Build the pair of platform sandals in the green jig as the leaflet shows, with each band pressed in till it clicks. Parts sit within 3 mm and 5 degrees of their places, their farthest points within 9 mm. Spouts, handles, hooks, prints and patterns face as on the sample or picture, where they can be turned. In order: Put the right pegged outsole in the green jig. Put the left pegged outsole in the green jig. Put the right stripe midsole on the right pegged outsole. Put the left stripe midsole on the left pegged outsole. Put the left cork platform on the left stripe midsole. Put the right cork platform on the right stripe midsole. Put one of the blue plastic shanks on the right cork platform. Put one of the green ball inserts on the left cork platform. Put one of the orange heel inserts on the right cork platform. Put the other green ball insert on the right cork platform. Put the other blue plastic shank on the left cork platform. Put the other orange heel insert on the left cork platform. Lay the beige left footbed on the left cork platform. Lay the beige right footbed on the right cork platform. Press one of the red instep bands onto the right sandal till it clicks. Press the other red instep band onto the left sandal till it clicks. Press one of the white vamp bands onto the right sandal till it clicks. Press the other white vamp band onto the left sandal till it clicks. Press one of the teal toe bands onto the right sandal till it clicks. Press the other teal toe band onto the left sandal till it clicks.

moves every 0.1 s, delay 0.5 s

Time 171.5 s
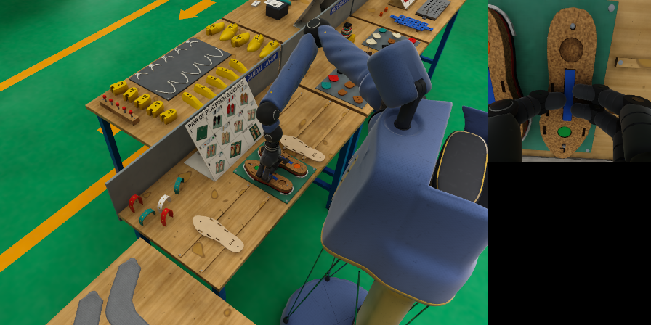C547 R534857560499600501439501421007t500483659i515513660m485513660e583730645

R500492499
R501485501
R504479510
R507476522500501501500t500497500i500504500m500504500e535482513
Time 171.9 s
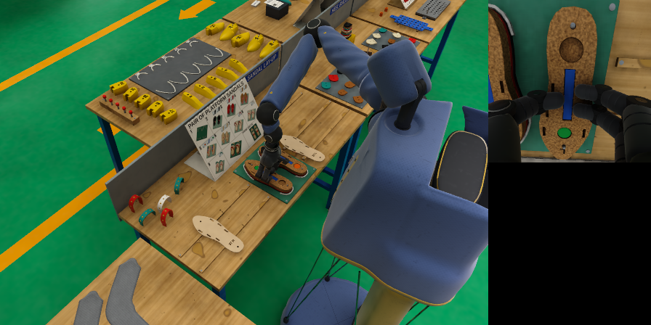C547 R534857560499600501439501421013t500481659i515517660m485516660e583731645

R509480536499502501500t500489501i500511500m500511500e552483518
R511487547499502501500t500490501e563490518
R512492552499502501500t500493500e566495515
R512494552499503501500e564498511
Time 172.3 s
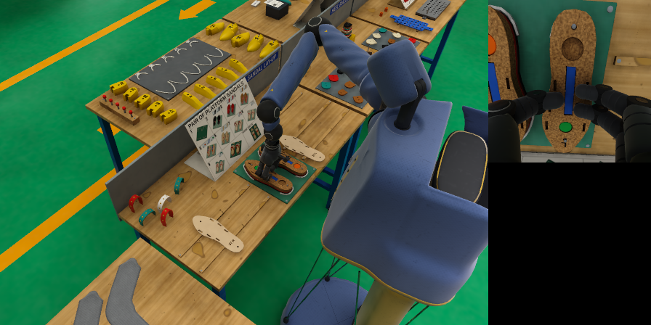C547 R534853561499600501439501421014t500481659i515517660m485517660e584729646

R511494552499503501500e561498507
R511494552499502501500e558499504
R512494552499502501500e553499501
R512493552499503501500
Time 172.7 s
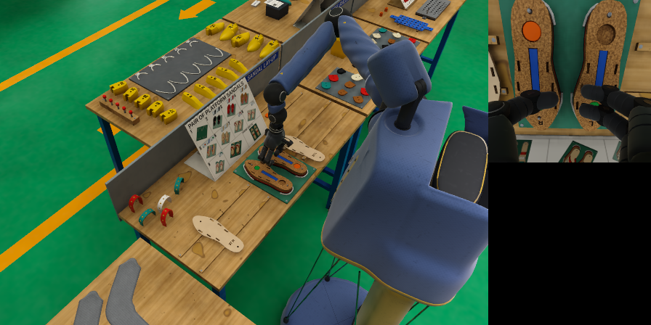C547 R538846579497600500437499422032t500472659i515526660m485526660e604722652

R511494552500503501500
R509494553500502501500
R506494553499502501500e527499496
R505494553499503501500
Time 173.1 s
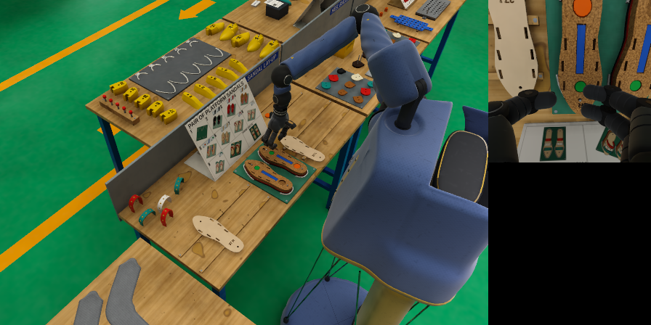C547 R544844603496600497435496424035t500470659i515528660m485528660e631721655

R502494553500503501500
R498494553500503500500
R490494552500503500500
R484496549500502501500e485496502
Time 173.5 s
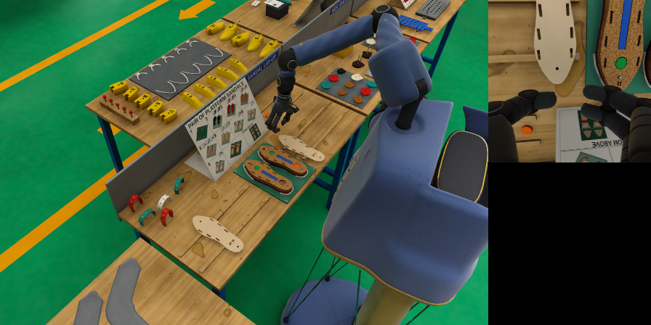C547 R548842627495600495432493427035t500470659i515528660m485528660e650721655

R482504542500502501500
R482512533
R487520521501501500500
R490523511
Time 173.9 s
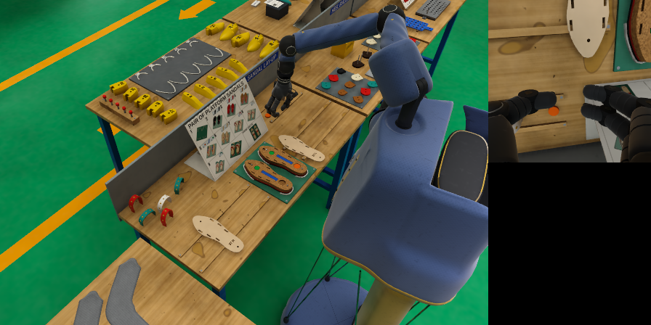C547 R548840651494600493429491430035t500470659i515528660m485528660e657720654

R494526504
R496526500
R498521498
R499514498e493505500
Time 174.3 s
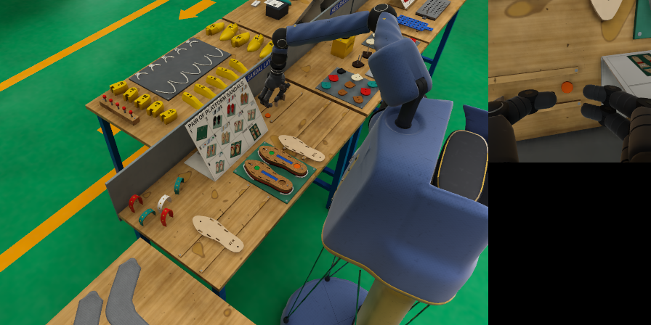C547 R541843669493599492427489432035t500470659i515528660m485528660e649720655

R500506498e495501500
R499500498
hold
hold
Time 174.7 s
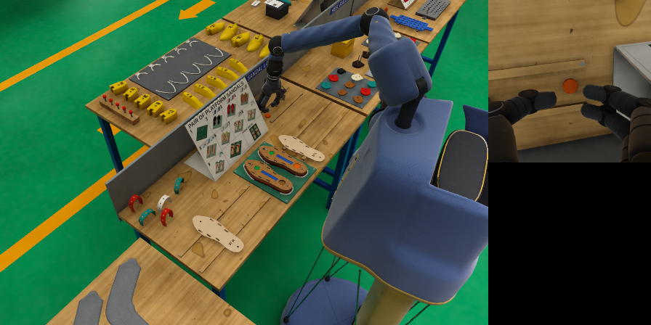C547 R538855671493599492427490432035t500470659i515528660m485528660e642724655

R501502498
R501507498500501501500
R501511497
R501513497t500506500i500496500m500496500
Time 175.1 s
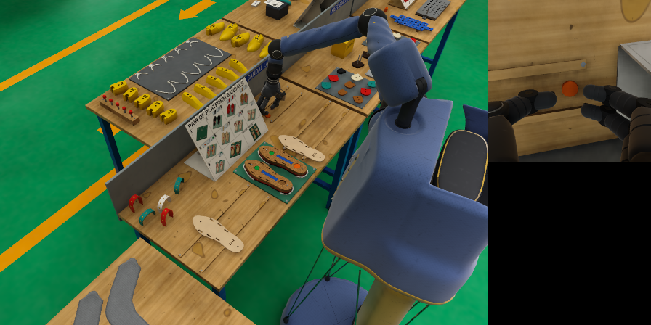C547 R538858671493599493427490432035t500470659i515528660m485528660e640725655

R501512497t500507500i500495500m500495500
R500508498m500495500
R500503498t500503500i500495500m500495500
Ri500495500m500495500
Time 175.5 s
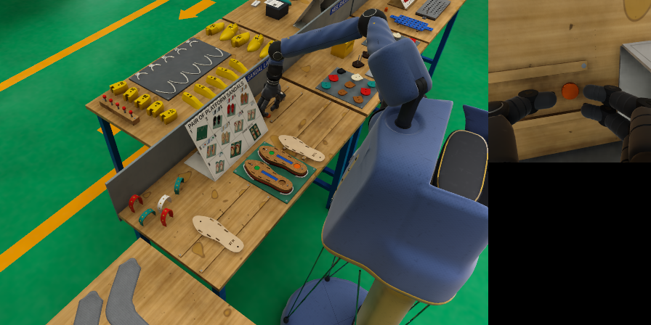C547 R538861671492599493427489433035t500470659i515528660m485528660e640725655

Rt500501501i500495500m500495500
Rt500502501i500495500m500495500
Rt500499500i500499500m500499499
Rt500503498i500497498m500496497
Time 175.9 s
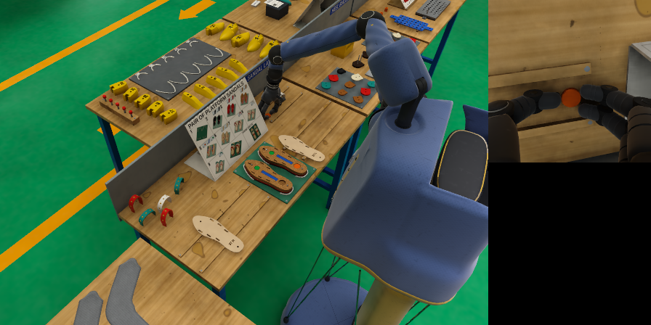C547 R538866670492599493426489433024t500477658i515523660m485523660e639728655

R501499498t500507496i500494496m500493496
R501496498
R501493499t500509496i500492496m500491496
R501492499
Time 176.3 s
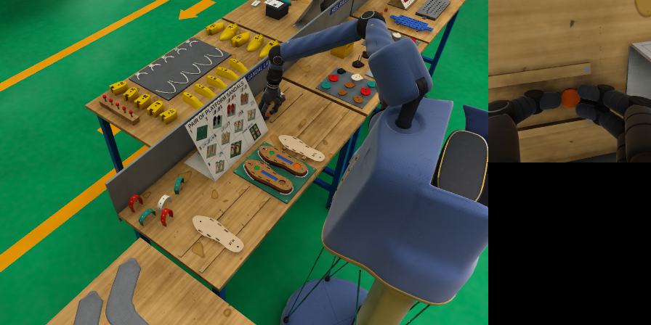C547 R538865670492599493427489433019t500477658i515519661m485520661e639728655

hold
R500497498
hold
hold
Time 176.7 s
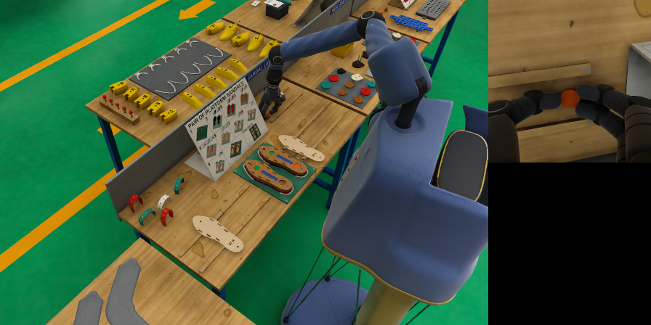C547 R538865670492599493427489433019t500477658i515519660m485519660e639728655

R501492499
R501484500
R503471499
R505461496e512487500
R509455489500499499500e515485500
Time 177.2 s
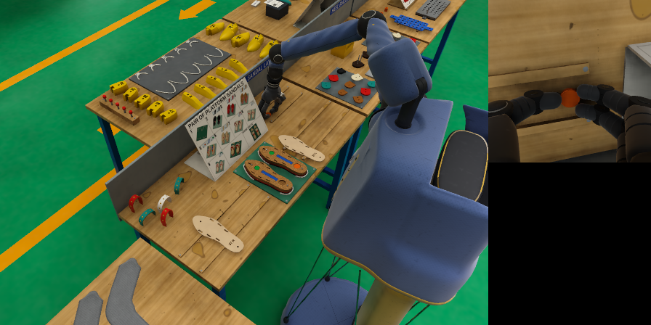C547 R538864670492599493427489433019t500477658i515519660m485519660e640727655

R511455481e517487498
R514468469500498499500
R515484458500498499500
R513496451501498498500
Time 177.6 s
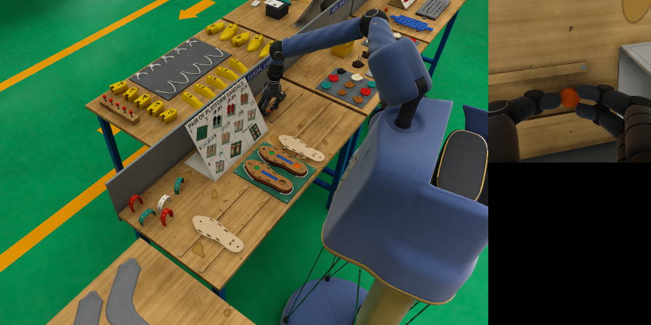C547 R538857670491599493427489433019t500477658i515519660m485519660e643725655

R511503446501498498500
R508506444500497499500
R506505445500497499500e494502500
R504504445500498499500e487500501
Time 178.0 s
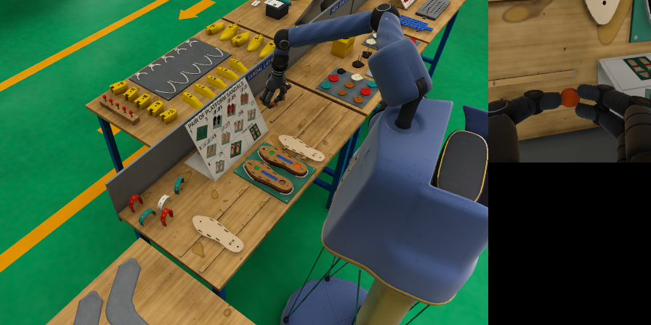C547 R543840662492599494428490432019t500477658i515519660m485519660e652719654

R503505444500498499500e484501502
R502505444500497499500
R501505445500497499500
R500505445501498498500
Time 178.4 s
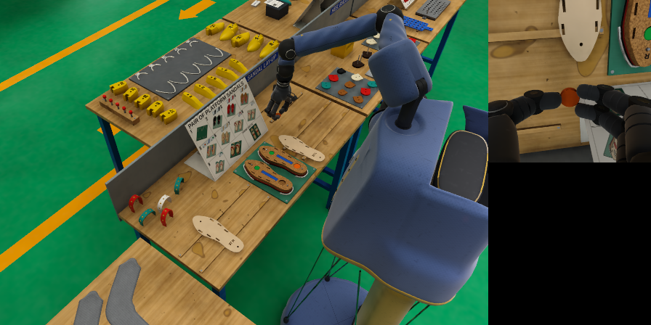C547 R548841640494600495430492429019t500477658i515519660m485519660e655721654

R500505445501498498500
R500505444500498499500e461503500
R500505445500497499500e457502499
R500504445e452504497
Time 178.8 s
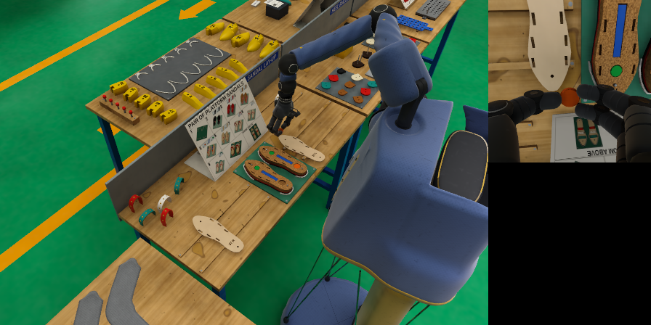C547 R549844616495600496432494427019t500477658i515519660m485519660e648721655

R500504445500498499500
R499504445501497499500
R499504446
R500506451500498499500
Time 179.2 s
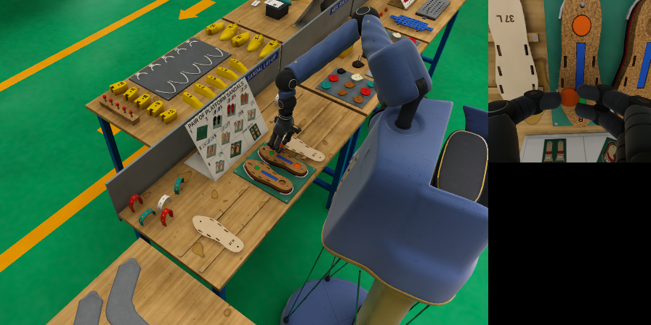C547 R549847592497600498435497424019t500477658i515519660m485519660e630723655

R501507459500498498500
R501509473
R501509488
R501505496e503503501
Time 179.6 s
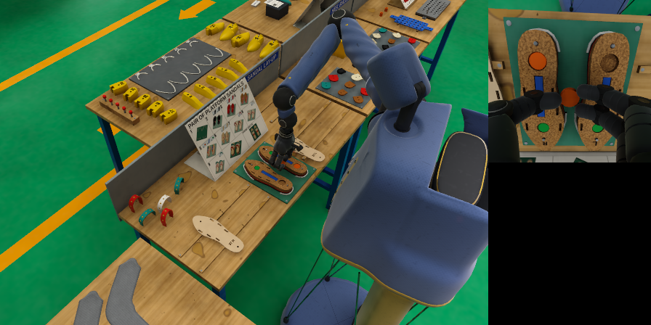C547 R548849568498600500438499422019t500477658i515519660m485519660e604725652

hold
hold
hold
hold
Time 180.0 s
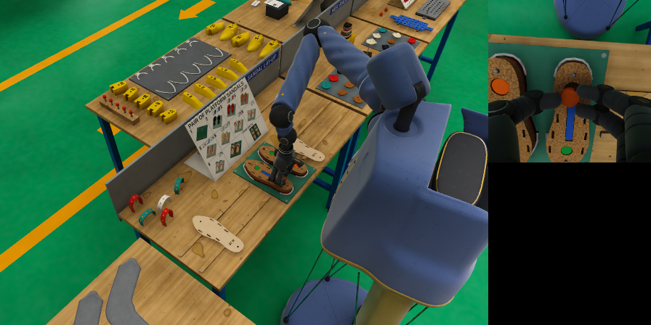C547 R548853550500600500439500420019t500477658i515519660m485519660e582731645

hold
R500501499501500501500
R499503499t500507497i500494498m500494498
R500504499t500502499i500498499m500498499
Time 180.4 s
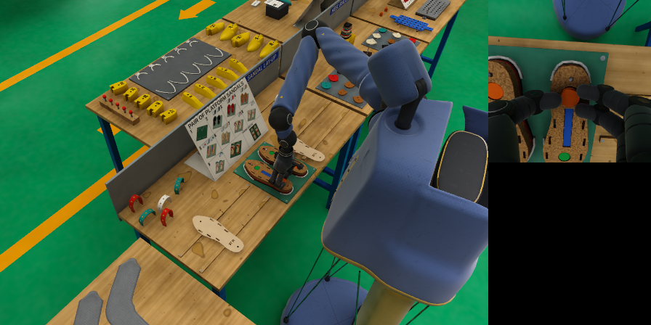C547 R548855550500600500439500420019t500477658i515519660m485519660e581732644

R500503499t500499500i500501500m500501500
R500502499t500497500i500502500m500502500
Rt500496500i500504500m500504500
Rt500498500i500504500m500504500
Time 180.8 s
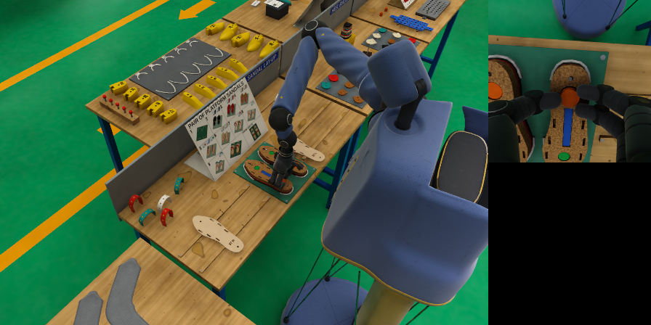C547 R548855550500600500439500420019t500477658i515519660m485519660e581732644

hold
hold
hold
Rt500501501
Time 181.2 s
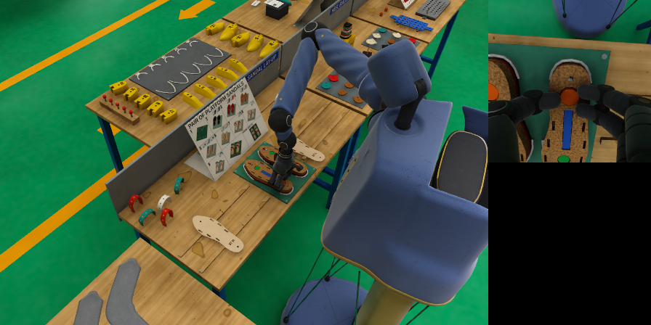C547 R547857550500600500439500421022t500476658i515520660m485520660e581733644

hold
R501497498
R501491498
R500485499
R500482499
R500483498
R501490499
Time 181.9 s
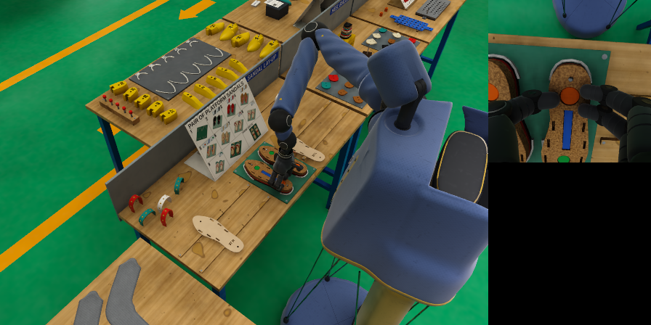C547 R548857550500600500439500420026t500475659i515523660m485523660e581733644

hold
R500499499
hold
Rt500499500m500501500
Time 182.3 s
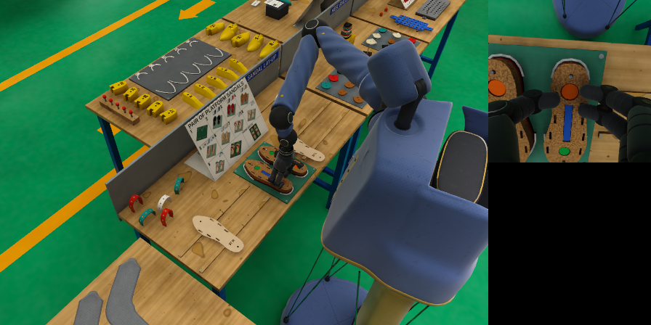C547 R548852550499600500439500421026t500475659i515523660m485523660e581730645

Rt500492507i500508507m500508507
Rt500473518i500529518m500528518
Rt500454520i500552519m500551519
Rt500445511i500557510m500556510
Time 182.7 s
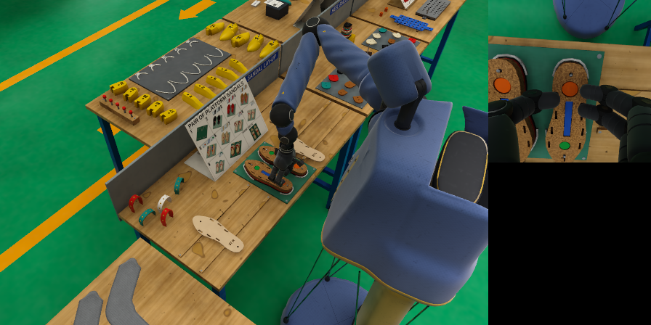C547 R548849550499600500439500420026t500475659i515523660m485523660e581728645

Rt500461501
Rt500478496i500519497m500519497
hold
hold
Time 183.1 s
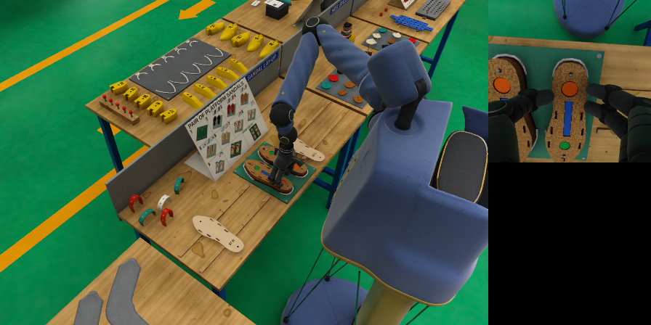C547 R548849550500600500439500420059t500459672i515541674m485541674e581728645

R501493499t500503500i500496500m500497500
R502488500t500512500i500488500m500489500
R505487507e518488508
R509489517t500510499i500490499m500490499e533488514
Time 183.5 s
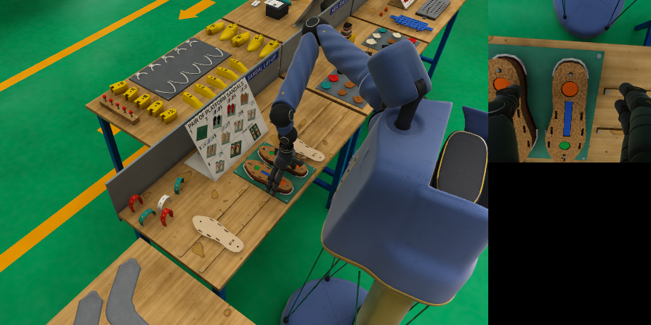C547 R548849550500600500439500420152t500410677i515589679m485589679e581728645

R514493529t500507499i500490499m500490499e552493519
R518498538500499500500t500506500i500489500m500490500e567499520
R521500542t500506500i500488500m500489500e573499518
R521500543t500507500i500488500m500488500e574500514
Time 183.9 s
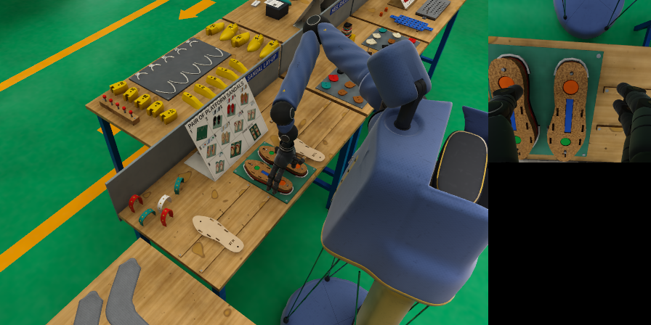C547 R548846551500600500439500420142t500417677i515582679m485582679e582727645

R520500543t500507500i500488500m500489500e572499510
R520501543t500507500i500495500m500490500e571501506
R520501544t500508500i500495500m500495500e569501501
R521501544t500509500i500496500m500496500e566500498
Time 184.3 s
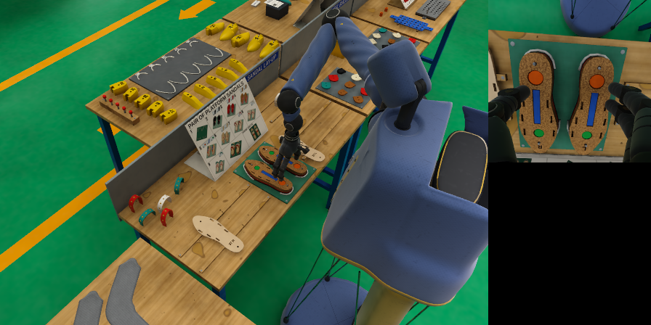C547 R555845565499600500440500420121t500426677i515569678m485570678e602723651

R520501543t500509500
R519501540500499500500t500501500i500496500m500495500
R515504532t500499500i500499500m500499500
R511507522t500502500
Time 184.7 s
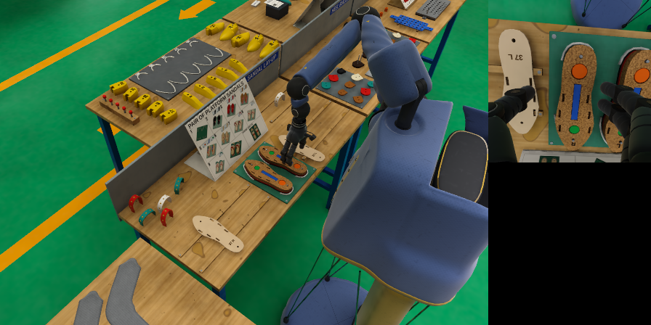C547 R564845585499600500440500420100t500435677i515558678m485557678e633723655

R505509510t500506500i500496500m500496500
R502509502t500503500i500501500m500501500
R500505499
R500500499501500500500
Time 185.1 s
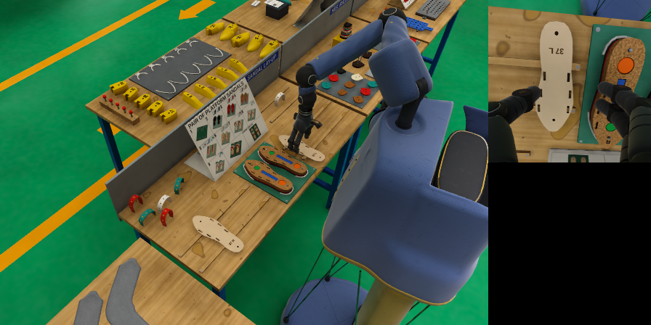C547 R573846604500600499441499419089t500442677i515553678m485553678e659723653

hold
hold
R501504498
R501511499
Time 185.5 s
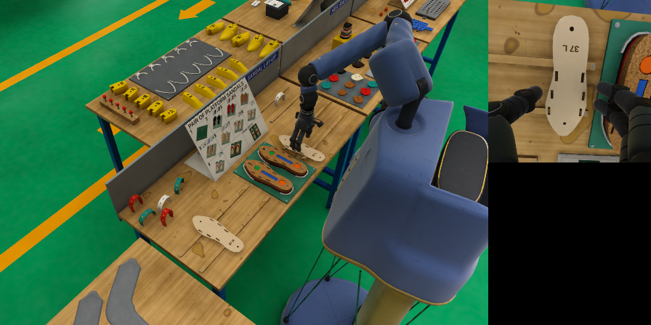C547 R575851609500600499441499419084t500445677i515552678m485552678e665725652

R501516499
R501517499t500504500i500496500m500496500
R501515499t500512500i500488500m500488500
R501511499i500488500e499502500
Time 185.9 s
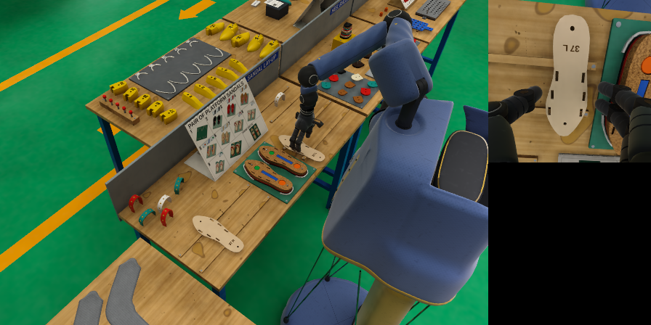C547 R575851609500600500441500419086t500445677i515554678m485554678e665725652

Rt500506500i500495500m500495500e501499500
R500500498t500500499i500502500m500500499
Rt500503499i500501499m500497499
Rt500505499i500499499
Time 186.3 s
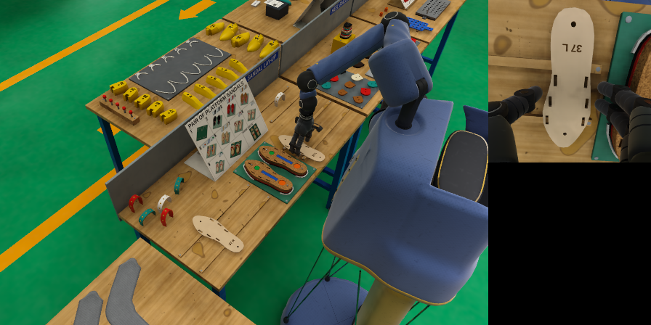C547 R575859609500600500441500419083t500446677i515552678m485552678e663727653

Rt500508500i500495500m500494500
Rm500493500
R500498499i500496500
R500493499t500507499m500492500
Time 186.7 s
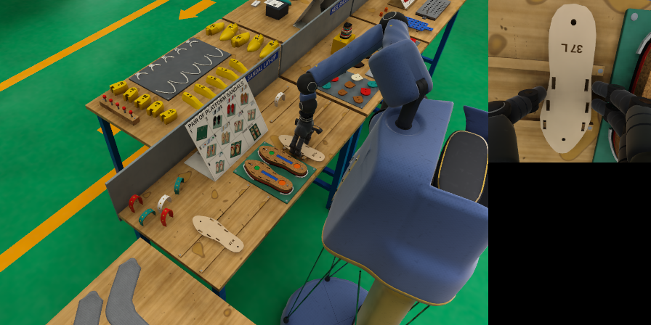C547 R575861609500600500441500419072t500452677i515545678m485547678e662727653

R499486498
R495475492
R488468484
R477472473e468491506
R469481463e447491507
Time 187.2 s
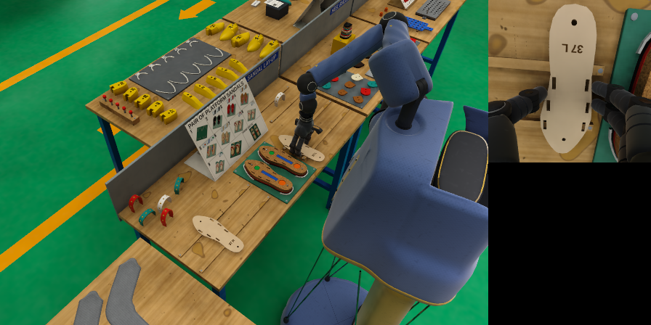C547 R575861609500600500441500419069t500453677i515543678m485547678e662727653

R464490459e434494507
R463496457
R464499457
R465499457500501500500
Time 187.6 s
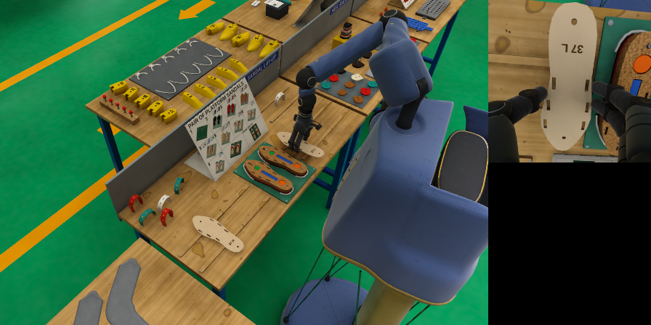C547 R571850604499600500441500419069t500453677i515543678m485547678e660725653

R465500457e432501491
R464500458e435499488
R467501462
R473503467
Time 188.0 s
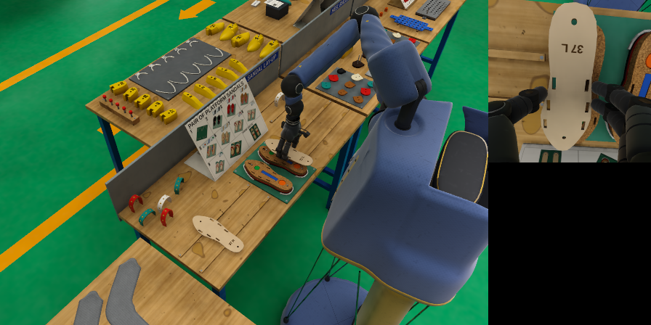C547 R555847587500600500441500419069t500453677i515543678m485547678e631722655

R484506479499500500500
R493507490
R499504497
R501501498
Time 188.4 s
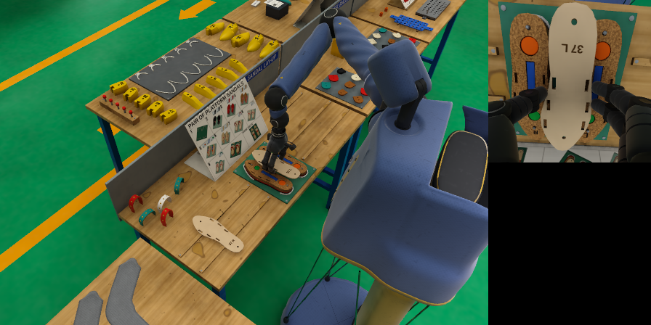C547 R539847568500600501440501420069t500453677i515543678m485547678e599722651

hold
hold
R500500499501500502500
R500502499502499503500
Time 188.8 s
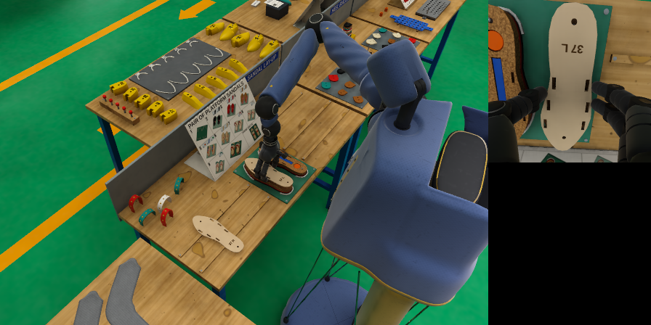C547 R533850561501600500440500420069t500453677i515543678m485547678e584725646

R501504499502499503500
R501505498502500502500t500505499m500495499
R501504498t500502500i500499500m500498500
Rt500499500i500501500m500501500
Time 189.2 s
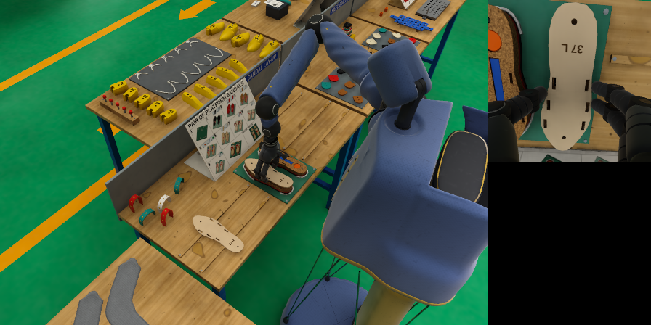C547 R533851561500600500440500420069t500453677i515543678m485547678e584726646

Rt500498500i500503500m500502500
Rt500497500i500504500m500503500
Rt500496500i500505500m500505500
Rt500496500i500506500
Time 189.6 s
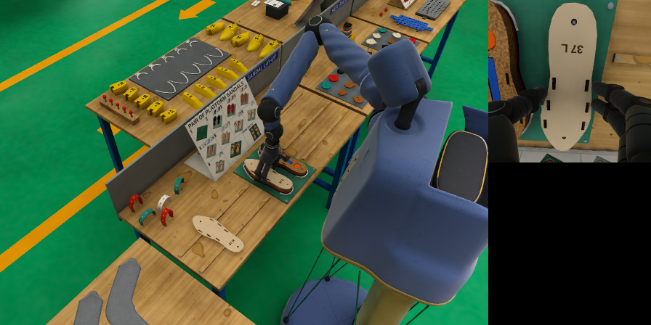C547 R533853561496600503441500420069t500453676i515543678m485547678e584728646

R500499499i500505500m500502500
R500498499
R501493498
R500488497
R495482491e493488497
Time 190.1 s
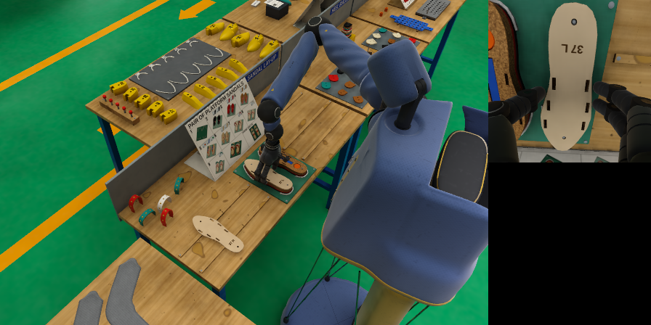C547 R533854561496600503441500420076t500450677i515547678m485550678e584728646

R489478482t500498500i500502500m500501500e481485493
R481483470500500499500e465491485
R473491461500501499500
R470498458
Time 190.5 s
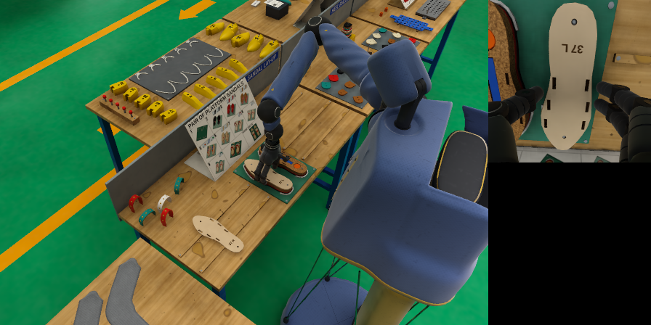C547 R533853561497600503441500420082t500447677i515551678m485552678e584728646

R470499457499500499500e452499471
R472500457e450483465
R471500457499501500500e454483465
R470500457e460497466
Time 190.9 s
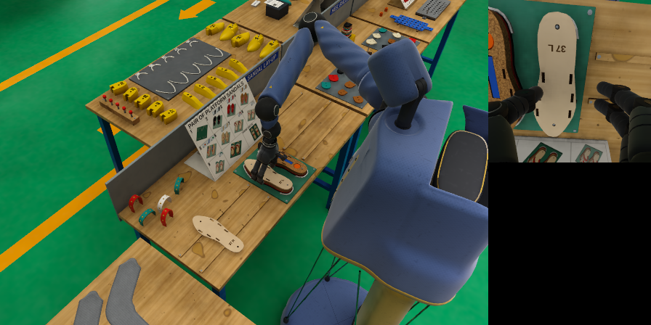C547 R528845553496600502441500420084t500446677i515553678m485552678e574722641

R470500458e465505468
R470500458e466507465
R470500457499500500500e468507464
R471500457499501499500e470506464
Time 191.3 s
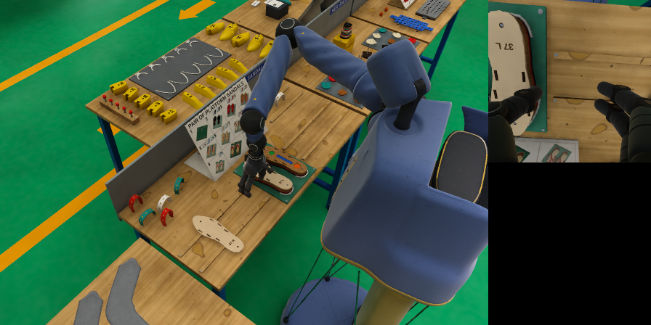C547 R515845535498600502440501420085t500445677i515553678m485553678e550720627

R470499458e472504464
R471500458
R473501460
R478503467
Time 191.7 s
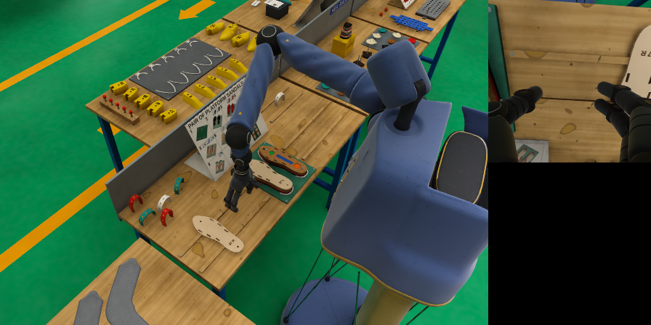C547 R501846516499600501439500421085t500445677i515553678m485553678e531719610

R484507476
R491509487
R497509495e498506496
R501506499499501500500
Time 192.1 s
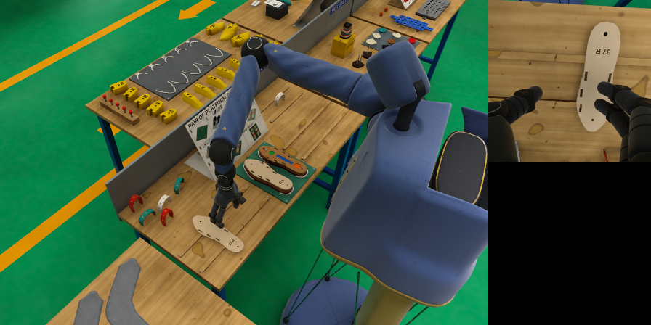C547 R487846498500600501438501421085t500445677i515553678m485553678e518721592

hold
hold
hold
R500505499
